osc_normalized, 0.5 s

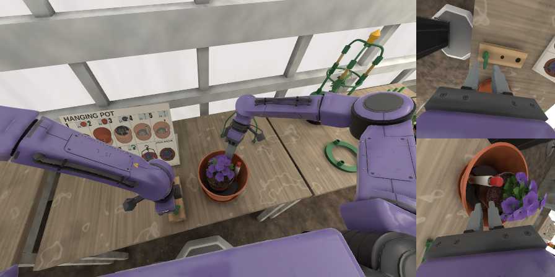R 451 -155 143, -40 33 -85, -66 55 52, 17. L 295 82 159, 0 -1 -100, 100 8 0, 30. Base. Head -10 54. Camera 122 -13 741, 58 -10 -81, -17 -99 0

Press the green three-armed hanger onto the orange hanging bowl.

[0.529, -0.283, 0.392, -0.194, -0.239, 0.022, 0.65, 0.000, 0.000, 0.000, 0.000, 0.000, 0.000, 0.36, 0.000, 0.000, 0.000, 0.000, 0.000]
